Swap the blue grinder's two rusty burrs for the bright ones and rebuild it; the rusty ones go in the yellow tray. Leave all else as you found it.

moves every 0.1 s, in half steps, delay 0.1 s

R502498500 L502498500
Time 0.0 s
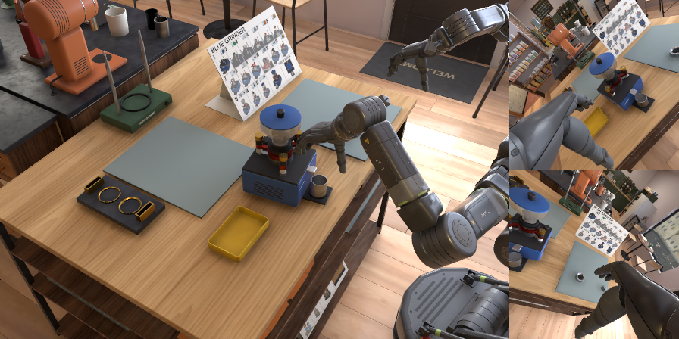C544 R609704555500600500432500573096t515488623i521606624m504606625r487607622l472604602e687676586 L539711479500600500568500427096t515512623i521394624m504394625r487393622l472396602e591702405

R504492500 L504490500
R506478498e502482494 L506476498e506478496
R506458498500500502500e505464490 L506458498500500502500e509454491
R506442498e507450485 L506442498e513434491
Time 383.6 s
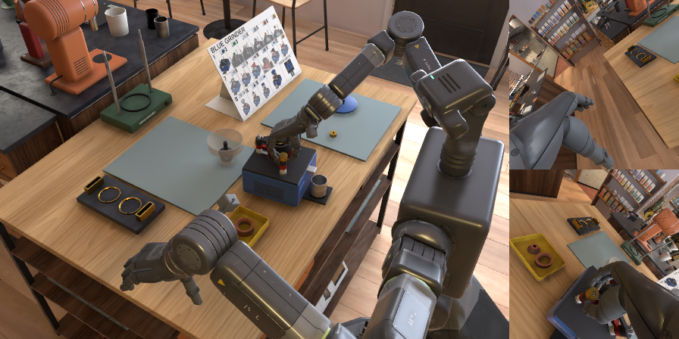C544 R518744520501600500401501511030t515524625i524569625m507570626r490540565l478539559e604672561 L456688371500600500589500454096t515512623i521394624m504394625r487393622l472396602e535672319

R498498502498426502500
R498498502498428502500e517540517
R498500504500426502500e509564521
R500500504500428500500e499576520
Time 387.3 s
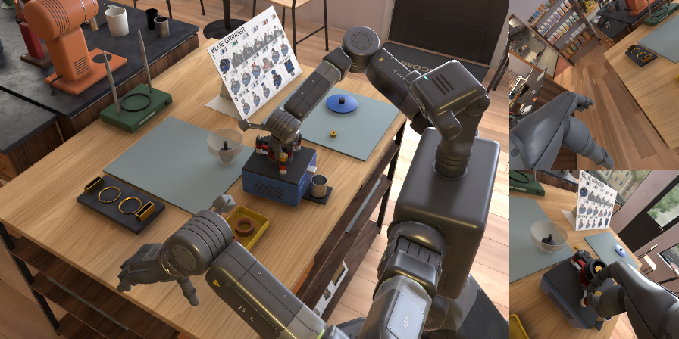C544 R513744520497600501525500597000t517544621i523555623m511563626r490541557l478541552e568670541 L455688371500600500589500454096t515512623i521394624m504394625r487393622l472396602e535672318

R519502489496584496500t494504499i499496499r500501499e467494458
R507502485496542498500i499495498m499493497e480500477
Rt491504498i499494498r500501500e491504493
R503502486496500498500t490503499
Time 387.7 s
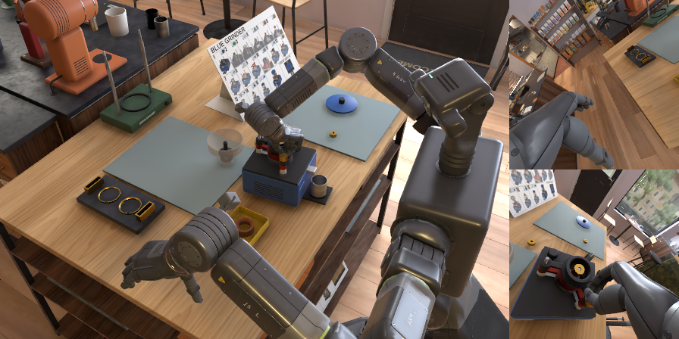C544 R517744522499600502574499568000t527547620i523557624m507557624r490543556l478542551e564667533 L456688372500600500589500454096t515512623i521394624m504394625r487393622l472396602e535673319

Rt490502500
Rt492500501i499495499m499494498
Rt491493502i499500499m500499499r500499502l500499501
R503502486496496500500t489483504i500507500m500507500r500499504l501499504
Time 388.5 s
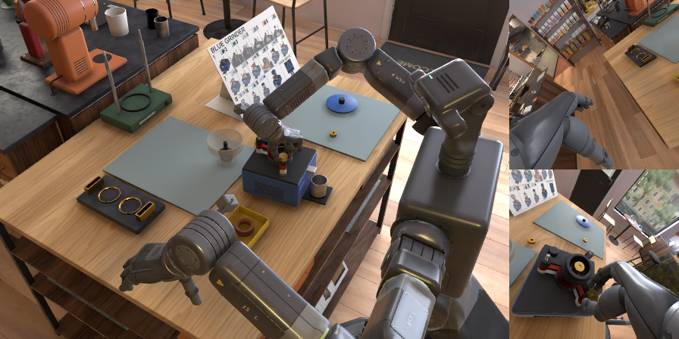C544 R517744520500600501572499569030t516523624i523568625m506569625r490541565l479539558e563667533 L456688371500600500589500454096t515512623i521394624m504394625r487393622l472396602e535673318

R502500504498448500500t497499500l500500501
R502500506498410500500t502505500
R502498502498392500500e542472525
R500498500498388500500i501499500
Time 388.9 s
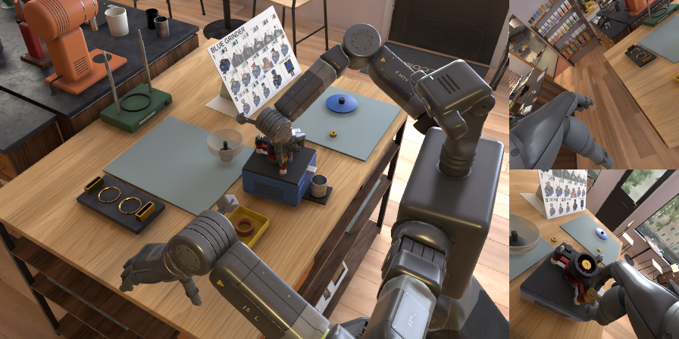C544 R518744520501600500539500592032t514523624i522570626m506569625r490541566l479539559e566665535 L456688371500600500589500454096t515512623i521394624m504394625r487393622l472396602e535672319

R494498500500386502500
R488498501498384502500e569488549
R480498499498384504500i504497499e578496555
R474498496496382504500i505496499e586512562
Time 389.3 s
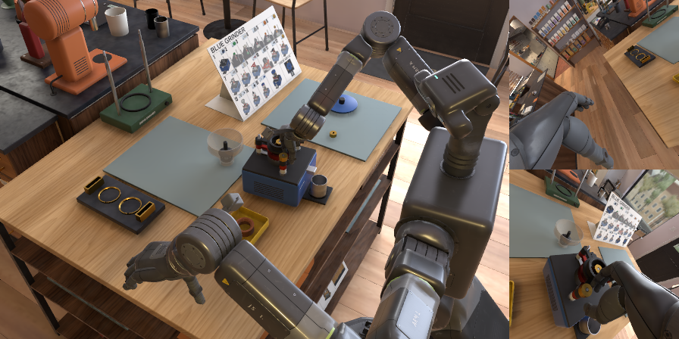C544 R521744521502600501458500591026t515524624i518568625m505563624r490541566l479539559e582661546 L458687372499600500589501454096t515512623i521394624m504394625r487393622l472396602e535672319

R471502492496380504500i506499500m501507502e593546576
R492506499498386500500i503499500m501505501
R504500502498392500500i501501500
R508498505498398502500i499501500m500501500
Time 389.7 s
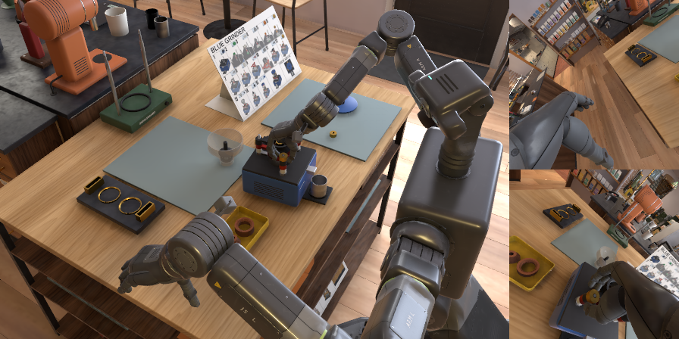C544 R517745519501600501406501535029t515524624i525568625m507570626r490541566l479539559e598669558 L456688371500600500589500454096t515512623i521394624m504394625r487393622l472396602e535672319

R506498504498408502500e558522524
R502498502498420502500
R496496502498426502500i500500501m500499500
R496498502498426500500e516558523
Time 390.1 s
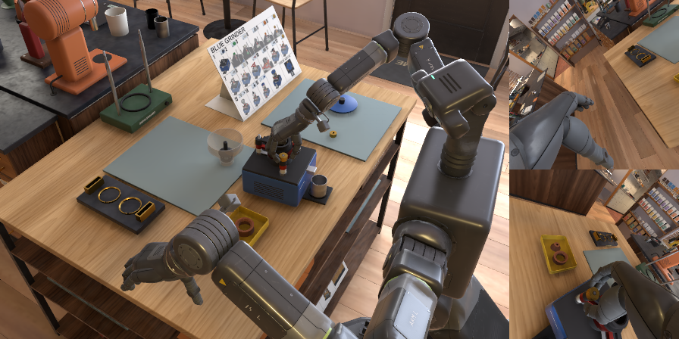C544 R518744520500600501401501485029t515524624i524568625m506570625r490541566l479539559e606672561 L457688371500600500589500454096t515512623i521394624m504394625r487393622l472396602e535673319

R498500502498426500500e502582524
R500502504498424500500e491590521
R502500504500414500500e473590512 Le500500500
R502498504500402500500
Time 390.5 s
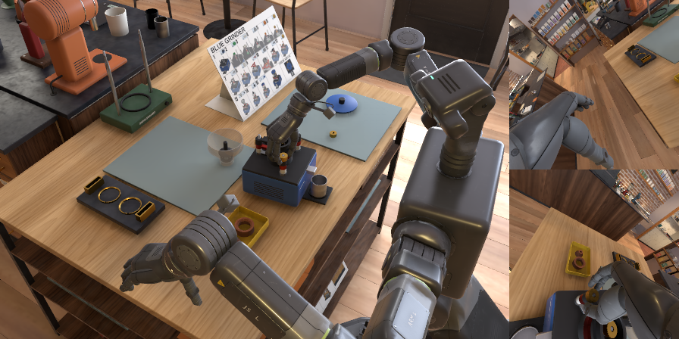C544 R517744520500600500421500439029t515524624i524568626m506569625r490541566l479539559e607685565 L456688371500600500589500454096t515512623i521394624m504394625r487393622l472396602e535673319

R502500502500394500500
R498498500498390502500
R500500500500386500500
R500500500500388500500
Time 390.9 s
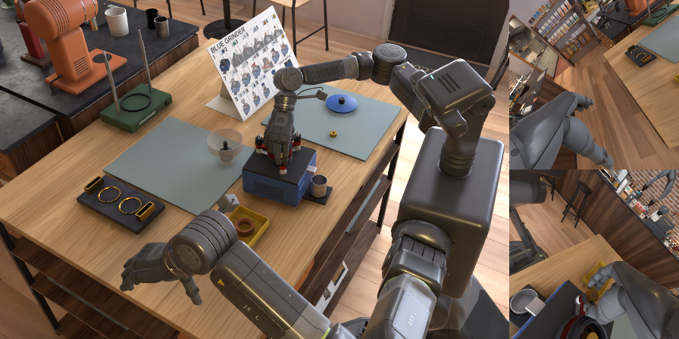C544 R517744520500600500481500402030t516524624i524568626m506569625r490541566l479539559e595696564 L456688371500600500589500454096t515512623i521394624m504394625r487393622l472396602e535672319

R498498500500416500500t497501500e427502465
R496498500500458500500t493501500
Rt489501500
Rt487501500
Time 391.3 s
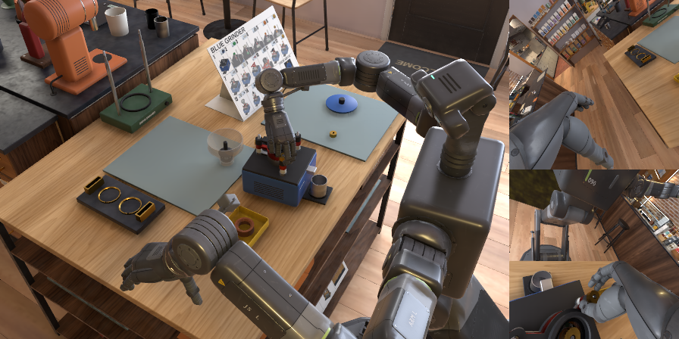C544 R518744520501600499527499404029t524525625i524568626m506569625r490541566l479539559e582698558 L457688371500600500589500454096t515512623i521394624m504394625r487393622l472396602e535672319

Rt485500499
Rt489504500i500495500m500496500
Rt491505500i500493500m500490500
R492500499502502502500i500493500m500495500
Rt492506500i500494500m500499500
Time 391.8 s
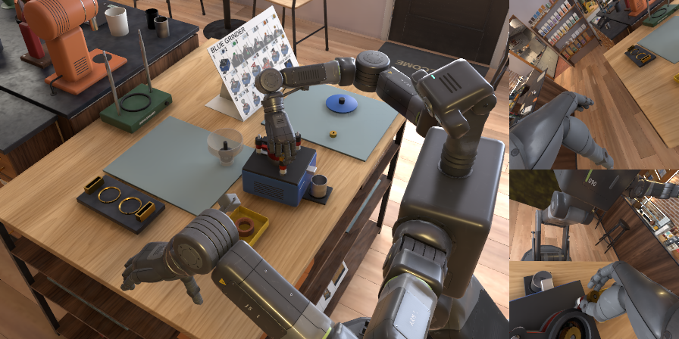C544 R518744520501600499527499404021t524528625i524563626m507564626r490541566l479539559e582698558 L457688371500600500589500454096t515512623i521394624m504394625r487393622l472396602e535672319

R494500500502516502500t491506499m500501499
R494500500502554502500t491504499i500498499m500499499
R496500500502592502500t492506498i499496499m500495499r500500499e577490535
R498500502502614502500t494512496i498493498m499492498r500500497l500500498
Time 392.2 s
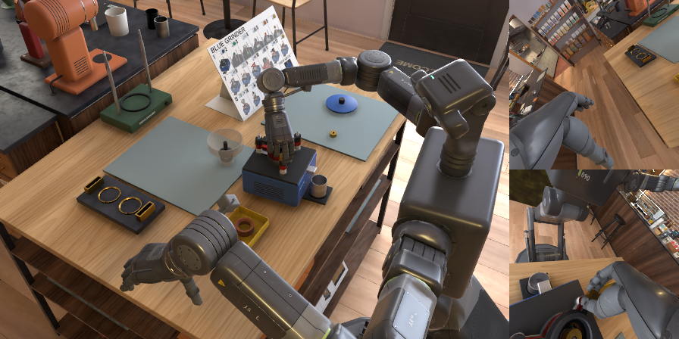C544 R518744520501600500504500400016t521531625i524559626m507564625r490541566l479539559e589698561 L456688371500600500589500454096t515512623i521394624m504394625r487393622l472396602e535672319

R498498502502616502500t498519494i498490497m499490497l501500497
R496498502500610504500t500519494m499489496r500500497e580470521
R496498504500600504500t501518494r500500497l501501497
R496498506500594504500i498493497r500500497e548456505
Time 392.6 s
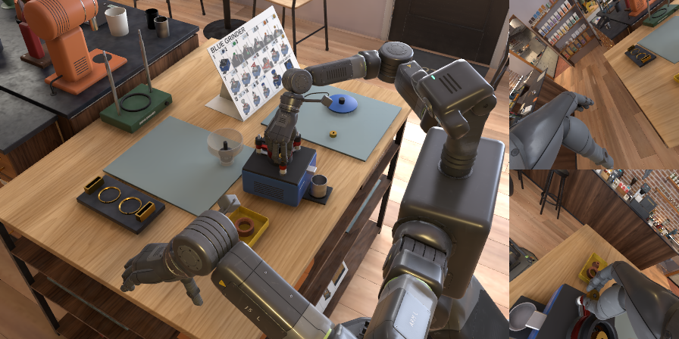C544 R518744519501600500436501424013t520532624i524557625m506563626r490541562l479539556e604693566 L457688371500600500589500454096t515512623i521394624m504394625r487393622l472396602e535672319

R498498506500590502500t500516494r500500497l500500498
R498498506500588502500i498492497r500500497l500500498
R500500506502586502500e500462494
R501498508502584502500t499514496m500488495r500501498l500501498
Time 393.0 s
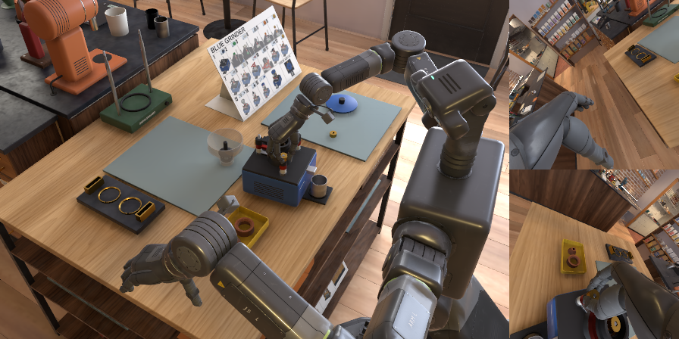C544 R517744519501600500406501467011t522534624i523558625m506563626r490541559l479540554e608688566 L456688371500600500589500454096t515512623i521394624m504394625r487393622l472396602e535672319

R503498508502586502500
R503498508500596500500e447474482
R505500508500608500500r499501499l500501499e424470471
R504500506502616500500e403468458
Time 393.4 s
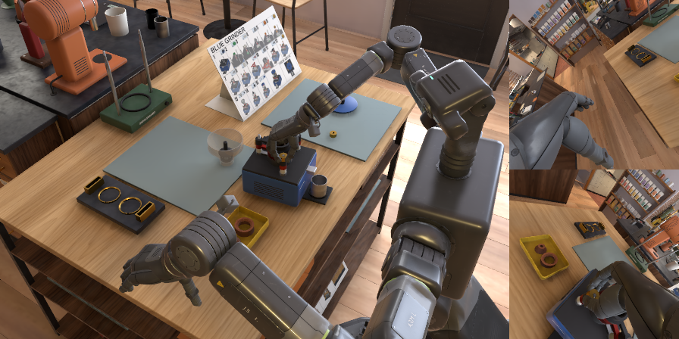C544 R517744519501600499406501533011t522534624i524558626m507564626r490541557l479541552e598681562 L456688371500600500589500454096t515512623i521394624m504394625r487393622l472396602e535672319

R506500506504618500500
R509500507504620500500t499513495m498487494r500501499e396480443
R511500509502622500500e404490440
R515500509502620498500t496514495i499494498m497487495e415472431
